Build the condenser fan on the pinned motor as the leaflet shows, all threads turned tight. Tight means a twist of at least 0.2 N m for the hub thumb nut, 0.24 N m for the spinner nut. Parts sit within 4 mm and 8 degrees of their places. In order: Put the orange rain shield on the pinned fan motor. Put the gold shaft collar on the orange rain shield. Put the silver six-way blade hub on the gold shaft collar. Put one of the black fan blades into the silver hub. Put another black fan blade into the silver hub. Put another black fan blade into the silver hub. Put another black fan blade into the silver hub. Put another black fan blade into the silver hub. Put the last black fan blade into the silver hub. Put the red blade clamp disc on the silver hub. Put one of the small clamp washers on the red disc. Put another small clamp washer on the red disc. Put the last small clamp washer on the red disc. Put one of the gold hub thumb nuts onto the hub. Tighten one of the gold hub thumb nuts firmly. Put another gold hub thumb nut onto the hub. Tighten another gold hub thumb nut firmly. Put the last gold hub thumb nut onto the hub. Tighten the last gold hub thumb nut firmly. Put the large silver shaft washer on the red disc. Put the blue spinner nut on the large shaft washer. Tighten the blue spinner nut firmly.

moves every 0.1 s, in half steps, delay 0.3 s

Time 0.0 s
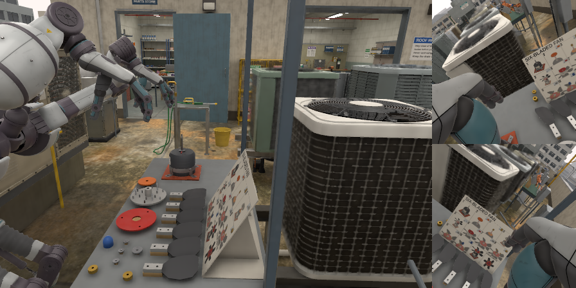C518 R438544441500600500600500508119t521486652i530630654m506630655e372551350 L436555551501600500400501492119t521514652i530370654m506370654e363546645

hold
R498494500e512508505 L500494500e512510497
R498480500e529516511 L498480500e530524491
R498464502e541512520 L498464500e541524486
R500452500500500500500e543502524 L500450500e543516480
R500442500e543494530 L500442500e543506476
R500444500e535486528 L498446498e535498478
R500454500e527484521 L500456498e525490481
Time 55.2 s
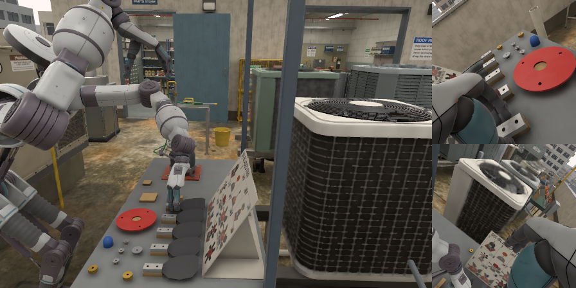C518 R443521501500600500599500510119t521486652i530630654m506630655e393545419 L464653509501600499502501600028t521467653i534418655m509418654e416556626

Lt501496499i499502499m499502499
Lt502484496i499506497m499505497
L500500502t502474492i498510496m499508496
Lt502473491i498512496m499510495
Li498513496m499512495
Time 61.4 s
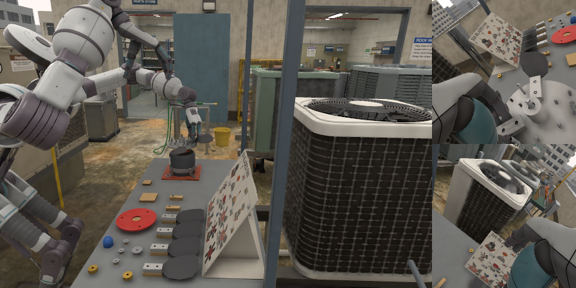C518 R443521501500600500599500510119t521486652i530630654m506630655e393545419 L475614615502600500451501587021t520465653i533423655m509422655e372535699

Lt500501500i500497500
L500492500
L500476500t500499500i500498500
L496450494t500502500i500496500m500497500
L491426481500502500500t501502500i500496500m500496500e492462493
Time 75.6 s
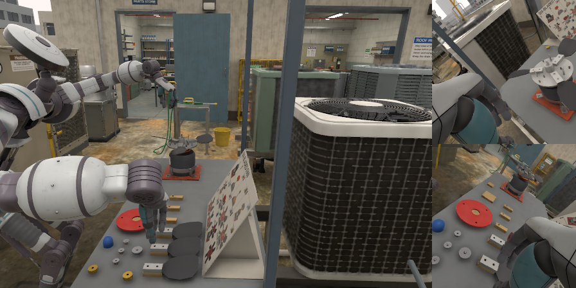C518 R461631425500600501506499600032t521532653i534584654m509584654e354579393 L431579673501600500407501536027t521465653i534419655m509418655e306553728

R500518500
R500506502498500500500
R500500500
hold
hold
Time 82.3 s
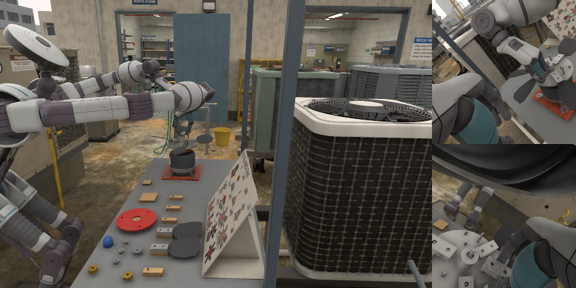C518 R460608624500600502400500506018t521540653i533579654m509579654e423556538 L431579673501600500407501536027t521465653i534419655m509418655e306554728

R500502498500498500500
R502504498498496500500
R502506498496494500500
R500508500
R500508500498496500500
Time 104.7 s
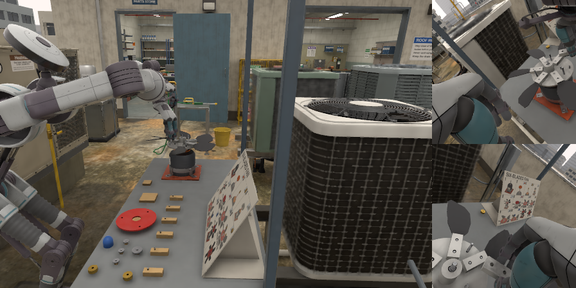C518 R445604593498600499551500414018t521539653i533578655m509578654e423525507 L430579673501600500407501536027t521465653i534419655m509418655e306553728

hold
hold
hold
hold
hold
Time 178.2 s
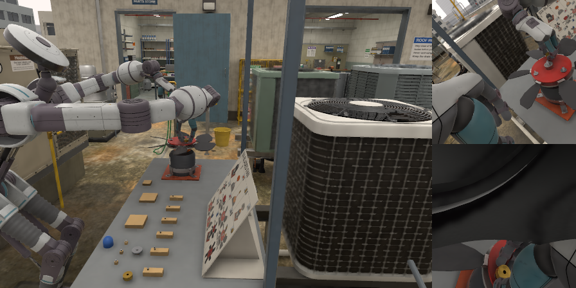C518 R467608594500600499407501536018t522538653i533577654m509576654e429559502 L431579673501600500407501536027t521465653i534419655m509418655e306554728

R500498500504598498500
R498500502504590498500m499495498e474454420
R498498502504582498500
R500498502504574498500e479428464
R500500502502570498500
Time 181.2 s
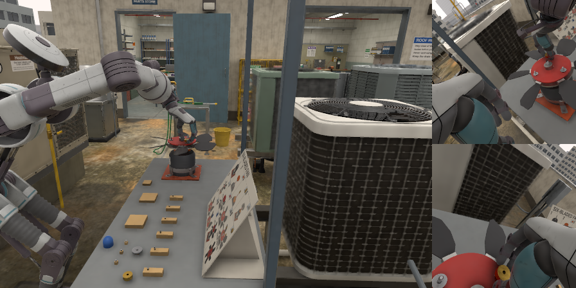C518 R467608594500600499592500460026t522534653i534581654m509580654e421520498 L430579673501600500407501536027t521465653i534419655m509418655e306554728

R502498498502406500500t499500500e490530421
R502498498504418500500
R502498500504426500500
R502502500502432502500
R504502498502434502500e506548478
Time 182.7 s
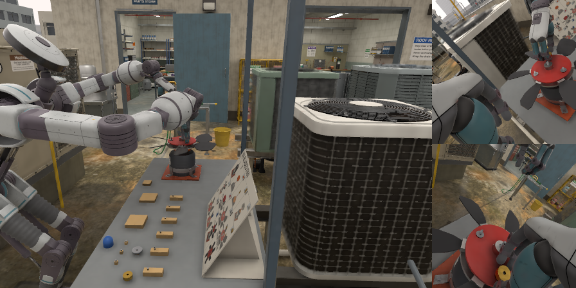C518 R467608594501600501474500597028t521534653i534582655m509582654e425571473 L431579673501600500407501536027t521465653i534419655m509418655e306554728

R498500504496388500500i500495500m500496500e511438625
R498498504496404500500t500499500i500495500m500496500e505412599
R498496502496438500500i500495500m500496500e501430564
Ri499497500m500496500
Ri499500500m500496500
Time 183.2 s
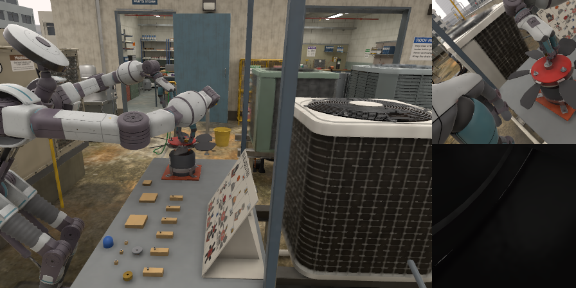C518 R467608594501600502408500540021t521537653i534578655m509579654e429570503 L431579673501600500407501536027t521465653i534419655m509418655e306554728

Rm500496500
R502500498498502500500t500504499i500497499m500500499
R500500500498526500500t501508499i500494499m500498499e500480474
R500500500500558500500t501511498i499493498m500496498
R500500500502590500500t501509498
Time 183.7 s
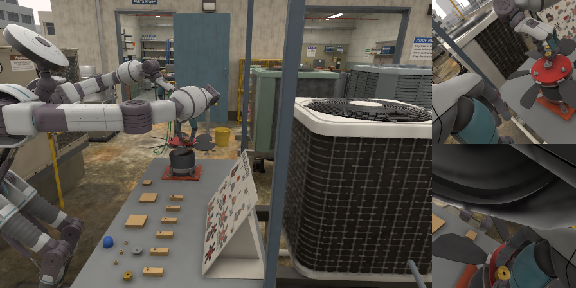C518 R467608594500600501400500505019t521535653i533575655m509574655e429562511 L431579673501600500407501536027t521465653i534419655m509418655e306554728

R500502498502610500500t501509498m500496498e495514375
R502500500504618500500t502511497i499494498
R502500500504616500500t502511497m500496498e480488366
R500500500504608500500
R500498500504598500500e473460402
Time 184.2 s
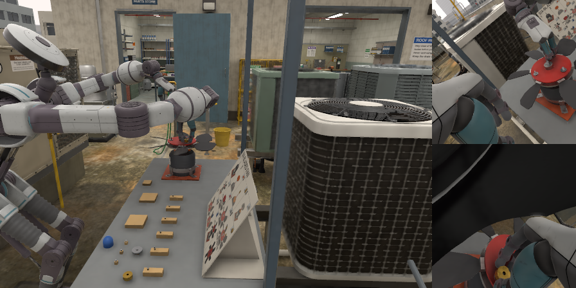C518 R467608595501600499413501548016t521537653i534573655m509573654e429561495 L431579673501600500407501536027t521465653i534419655m509418655e306554728

R500498500506588498500
R500500500504580498500e478438446
R500500500504574498500
R500498500502570498500
R500498500502566498500
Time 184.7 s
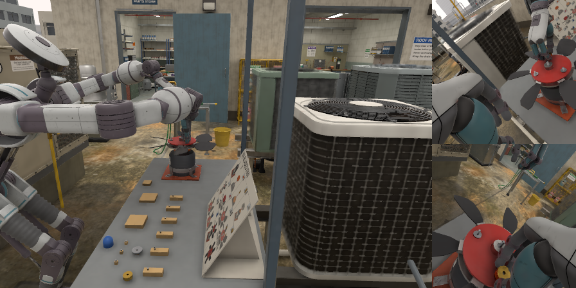C518 R467608595500600499495501600016t521537653i534574655m509573654e424553469 L431579673501600500407501536027t521465653i534419655m509418655e306554728

R500500500502566500500e485422507
R500500500500566500500
R500498500500568498500e492432531
R500500500500572498500
R500500500500580498500
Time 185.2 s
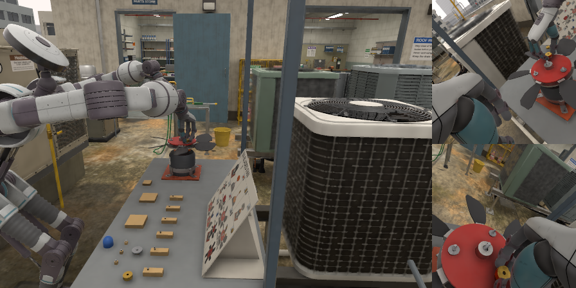C518 R467609594499600500554500584016t521537653i534574655m509573654e420536465 L431579673501600500407501536027t521465653i534419655m509418655e306554728

R500500500500588500500e509470569
R500500500498600500500e510464589
R500500500498610500500e510466609
R500500500498618500500
R500500500498622500500t503511497i498493498e511494629
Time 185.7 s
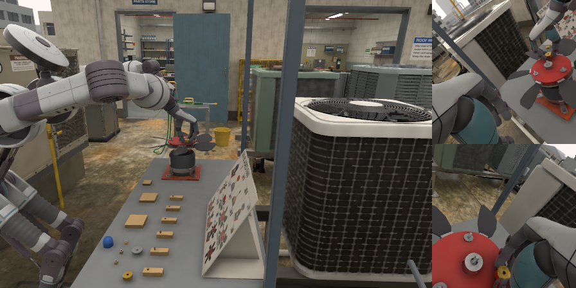C518 R467609594500600501594500533016t521537653i534574655m509573654e419525475 L431579673501600500407501536027t521465653i534419655m509418655e306554728

R500500498496626502500
R498500498496626502500t503509498i499495498e507522621
R496500500496612502500t501505499i500498499m500499499
R496500500496592502500t499501500i500501500m500501500e494506584
R498500500498534502500t499500500i500501500m500501500e489480545
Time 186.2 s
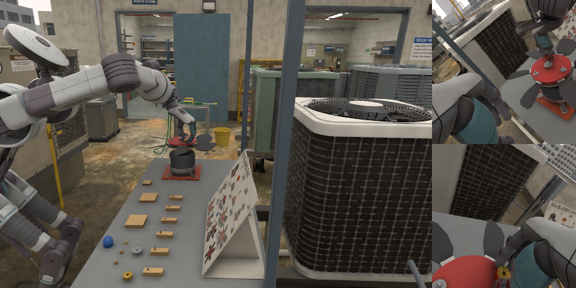C518 R468608594501600502577501437016t521536653i534573655m509573654e422522503 L430579673501600500407501536027t521465653i534419655m509418655e306554728

R500498500498468502500i500501500m500502500
R500500500498416502500t501500500i500501500
R500500500500390502500t500498500i500503500m500503500
R498500500500378500500t500496499i500504500m500505500
R498500500502374500500t500496499e493492373
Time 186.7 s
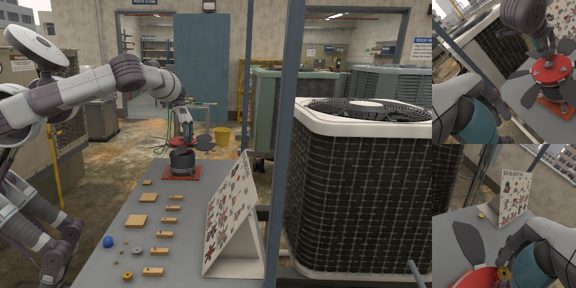C518 R467608594501600500539500408019t521535653i534575655m509574654e421522517 L431579673501600500407501536027t521465653i534419655m509418655e306554728

R496500502502376500500t500498500i500503500m500504500
R496498500502382500500t500501501i500504500m500503501e489516373
R498500500502390500500t500503501
R500500498502398502500e489530403
R500502498504410502500
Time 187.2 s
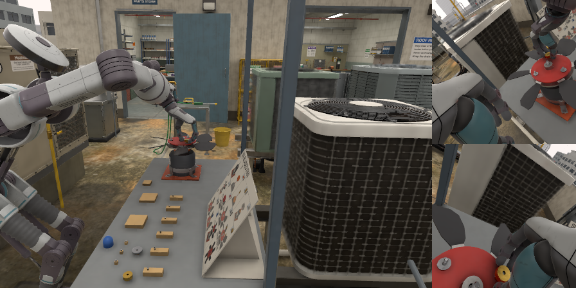C518 R467609594500600499597500474028t521531653i534579655m509580654e420519491 L431579673501600500407501536027t521465653i534419655m509418655e306554728

R502498500504422502500i499500500
R502498500504428502500e499540456
R502500500504432502500
R502498500504434500500
R502502500502436502500e516594479
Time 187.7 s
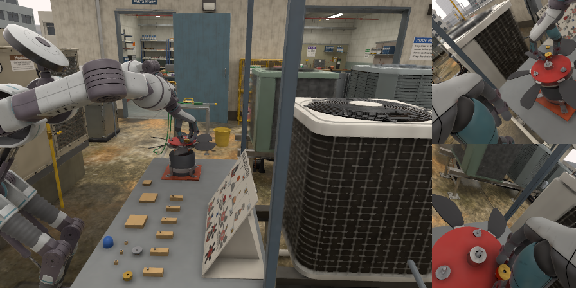C518 R467609594501600499577500564028t521534654i534582655m509582654e418526470 L431579673501600500407501536027t521465653i534419655m509418655e306554728

R502500500502434502500e521628489
R502502500502430502500e523644508
R502502500500424502500e520644528
R502500502500416502500e522642562
R500502502500408502500e522614586
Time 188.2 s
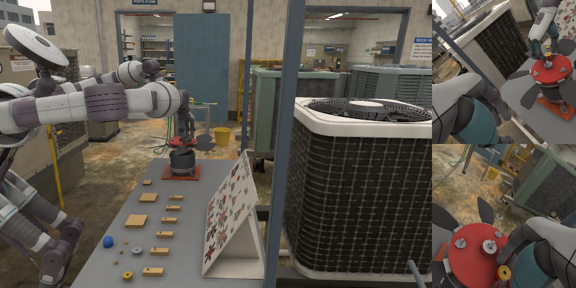C518 R467608594501600500529500596028t521534654i533582655m509582654e421544464 L430579673501600500407501536027t521465653i534419655m509418655e306554728

R500504500500400502500
R500500502498390502500t500503500i500499500m500499500
R500500502498382502500t500506500i500495500m500495500
R498498504496378502500t500506500e513476645
R498500504496390502500t500506500i500495500m500495500e509442625
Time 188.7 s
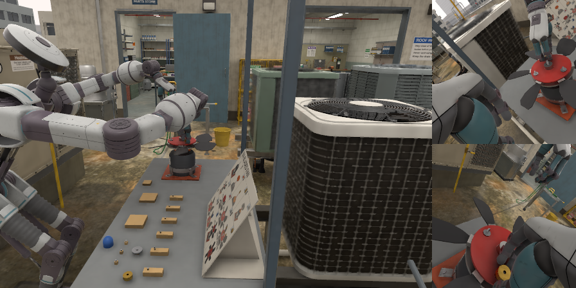C518 R467608594501600501456500590028t521534654i533582655m509582654e426573479 L431579673501600500407501536027t521465653i534419655m509418655e306554728

R498498504496408500500t500500499i500495500m500501500e505416599
R500496500498444500500i500495500m500501500e500434556
R498496500498476500500t500505499i500499500m500498500
Rt500511498i500498499m500495499
Rt500514497i499498498m500495498
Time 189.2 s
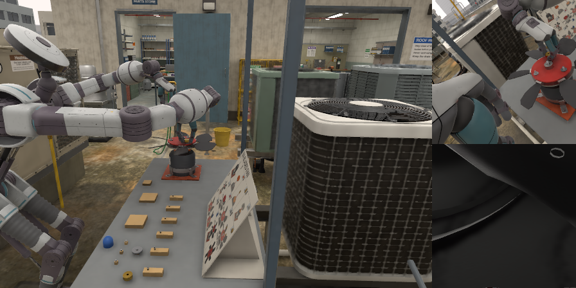C518 R468609594500600501401500516019t522538654i533576655m509577655e429565508 L431579673501600500407501536027t521465653i534419655m509418655e306554728

Rt500512497i499497498
R500500500500504502500i499496499
R498500500500528500500e500480468
R498500500500560500500
R498500498500592500500m500495498
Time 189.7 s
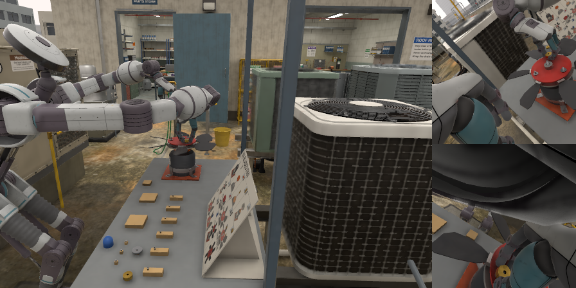C518 R467608594500600500400500505017t522539654i533576654m509577655e429561511 L431579673501600500407501536027t521465653i534419655m509418655e306554728

R500500498502612500500t501512497i499495498m500494498e492514367
R500500500504620500500t502513497i499494498e484500356
R498500500504616500500
R498500500506606500500m499493498e474474384
R498500500504596498500
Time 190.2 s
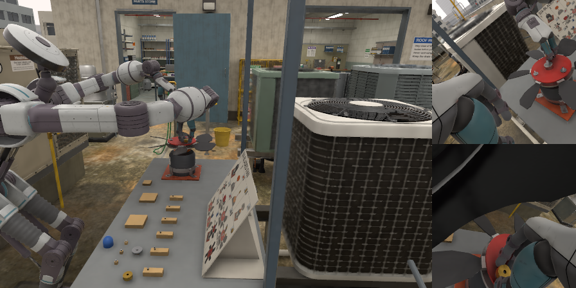C518 R467608594501600498419502559016t521540653i534576655m509577654e428560493 L431579673501600500407501536027t521465653i534419655m509418655e306554728

R498498500504588498500
R498500502504578500500e478438450
R498500502504572500500
R500498502502570498500
R500500502502568498500
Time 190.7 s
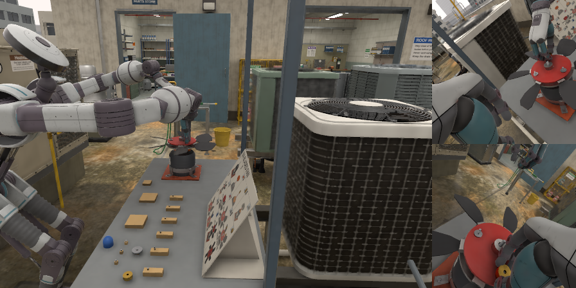C518 R467609594500600498496502600016t521540654i534576654m508577655e423551468 L430579673501600500407501536027t521465653i534419655m509418655e306554728

R500500502502566498500e485420513
R500500502502566498500
R498500502500566498500e492436533
R500500500500570500500t504513496
R500500502498578500500e502458554
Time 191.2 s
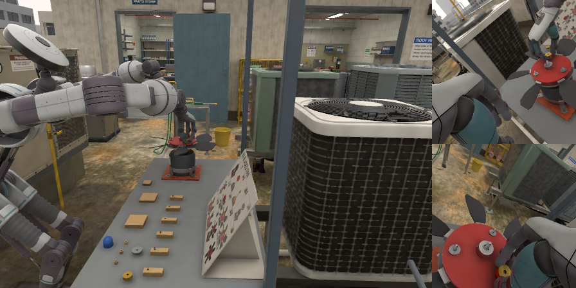C518 R467609594499600500550500587016t521540654i534576654m508577655e419533465 L430579673501600500407501536027t521465653i534419655m509418655e306554728

R500500502498588500500
R500500502498598498500e509466593
R502500502498610500500e510472611
R502500502498618500500
R502500502496622500500e510498631
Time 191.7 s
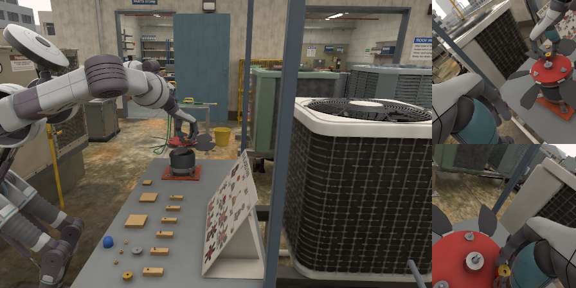C518 R467609594499600501594500533016t522540653i534576655m508577655e418521476 L431579673501600500407501536027t521465653i534419655m509418655e306554728

R502500500496624500500e508510631
R500500500496626502500t501511497m500496498e505520623
R500500500498614502500t500505499i500498499m500498499
R500500500496592502500t500501500i500501500m500501500
R500500498496534502500t501500500e500510532
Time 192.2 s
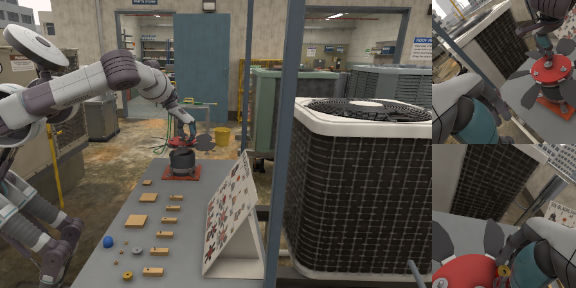C518 R467609594500600502584501446016t523540653i534576655m508576655e421519505 L430579673501600500407501536027t521465653i534419655m509418655e306554728

R498500498498468502500t501500500i500502500m500501500
R498498498500416500500i500502500m500501500
R496500498500388500500t500499499i500503500m500503500e494468413
R496500498498376500500t499496499i500505500m500506500
R498500498500374500500m500504500e491486377
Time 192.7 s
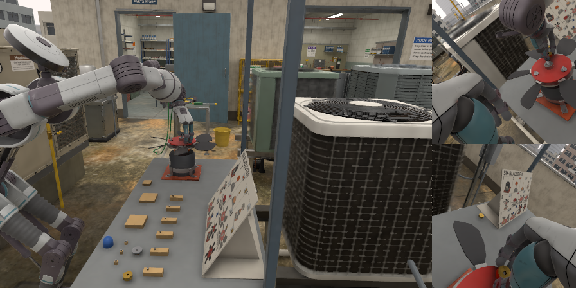C518 R467609595501600500538500408019t522537654i534577654m508577655e421523517 L431579673501600500407501536027t521465653i534419655m509418655e306554728

R498500498500378502500t499497500
R498498498502382502500t499500500m501500500e489516373
R498500498502388500500
R500500498504396500500e487524401
R500500498504408500500e487516429
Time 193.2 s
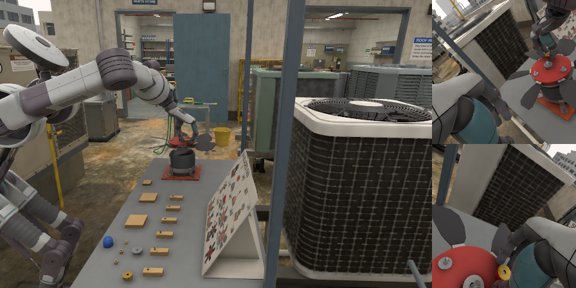C518 R467609594500600499599500485028t522533653i534582654m508582655e420518491 L430579673501600500407501536027t521465653i534419655m509418655e306554728

R502498500504422500500
R502500500502430502500
R502500500502434502500
R504500500502436502500
R502502500502436502500e518598475
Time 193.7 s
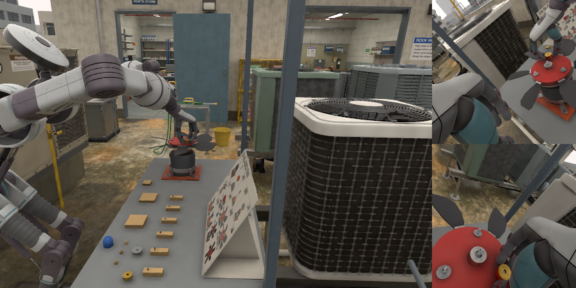C518 R467609594501600499580500560028t522534653i534582654m509582655e417523470 L431579673501600500407501536027t521465653i534419655m509418655e306554728

R502500500502432502500e523632484 Le500498500
R502502498502430502500e524648500
R502502500500424502500e524650528
R502500502500416502500e522646556
R500502502500408502500e522618584
